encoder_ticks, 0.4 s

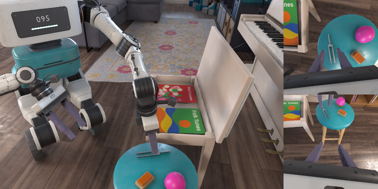R joints 47 37 -71 126 -150 74 -134, 443 -32 557, 51 36 -78, 58 -82 0, 60. L joints 69 8 -61 40 49 -90 -91, 635 185 514, 6 13 -99, 89 -45 -1, 46. Torso joints 58. Camera 1058 -162 1106, -68 47 -56, 57 82 0
2588,2469,1235,3483,346,2891,523,60,2836,2140,1357,2498,2602,1025,1015,46,58

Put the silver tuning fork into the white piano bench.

2588,2469,1235,3483,346,2891,523,60,2832,2133,1358,2476,2600,1042,1009,46,58
